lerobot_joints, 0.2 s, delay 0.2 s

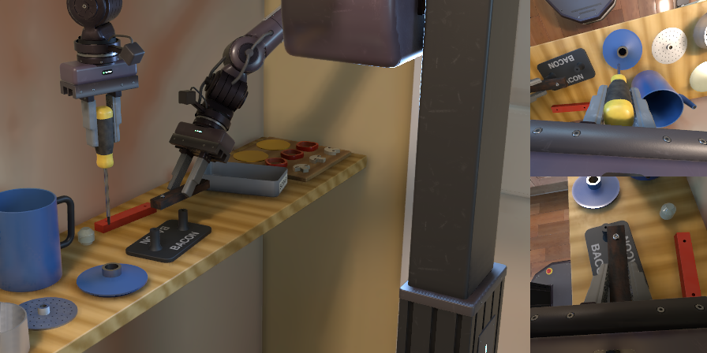R joints 66 44 -111 93 -21 9 -133, 432 -50 940, 5 67 -74, 100 -7 0, 24. L joints 106 42 -118 116 -69 3 143, 418 169 1098, 0 0 -100, 31 95 0, 28. Torso joints 927. Base. Camera -477 1168 1500, 48 -81 -33, -86 -52 1
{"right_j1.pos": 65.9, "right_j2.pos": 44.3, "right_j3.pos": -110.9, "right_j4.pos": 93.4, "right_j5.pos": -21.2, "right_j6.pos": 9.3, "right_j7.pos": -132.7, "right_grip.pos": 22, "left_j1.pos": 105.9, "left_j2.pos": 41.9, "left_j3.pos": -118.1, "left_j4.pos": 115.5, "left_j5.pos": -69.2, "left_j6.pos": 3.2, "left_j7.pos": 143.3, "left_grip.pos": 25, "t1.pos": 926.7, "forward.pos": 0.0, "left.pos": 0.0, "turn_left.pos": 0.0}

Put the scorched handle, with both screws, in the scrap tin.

{"right_j1.pos": 61.9, "right_j2.pos": 58.0, "right_j3.pos": -108.8, "right_j4.pos": 99.6, "right_j5.pos": -14.2, "right_j6.pos": 3.8, "right_j7.pos": -127.7, "right_grip.pos": 0, "left_j1.pos": 105.9, "left_j2.pos": 41.9, "left_j3.pos": -118.1, "left_j4.pos": 115.4, "left_j5.pos": -69.2, "left_j6.pos": 3.3, "left_j7.pos": 143.2, "left_grip.pos": 0, "t1.pos": 926.8, "forward.pos": 0.0, "left.pos": 0.0, "turn_left.pos": 0.0}
